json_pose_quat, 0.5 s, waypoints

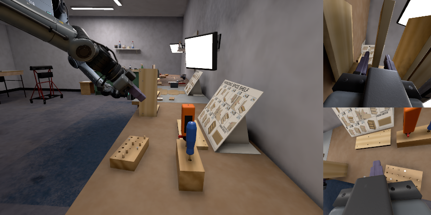R 512 -255 1088, 68 22 -70, 1 -96 -29, 0. L 552 300 991, 97 -23 0, 1 5 100, 45. Base. Camera 487 -873 1227, 16 95 -28, 99 -17 2
{"right": {"position": [0.512, -0.255, 1.088], "rotation": [0.138, -0.920, 0.050, -0.363], "gripper": 0.000}, "left": {"position": [0.552, 0.300, 0.991], "rotation": [0.566, 0.543, 0.451, 0.426], "gripper": 0.045}, "base": [0.000, 0.000, 0.000]}

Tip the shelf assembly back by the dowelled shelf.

{"right": {"rotation": [0.138, -0.920, 0.050, -0.362]}, "left": {"position": [0.608, 0.285, 0.991], "rotation": [0.565, 0.543, 0.452, 0.426]}}
